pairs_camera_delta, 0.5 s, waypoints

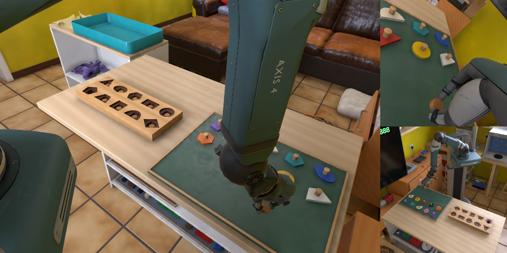R 178 186 558, -4 77 64, 95 -17 27, 10, tips 15 28 124, 15 62 125, 6 44 71. Base. Camera 559, 5 -77 -64

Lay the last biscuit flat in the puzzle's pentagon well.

position x=-149 y=-93 z=+99 rotation rx=+1.2 ry=-19.1 rz=-15.6 grip=-4 thumb thumb_x=+0 thumb_y=+2 thumb_z=-1 index index_x=+0 index_y=-2 index_z=-1 middle middle_x=+0 middle_y=+0 middle_z=+0 | base forward=+0 left=+0 turn_left=+0.0
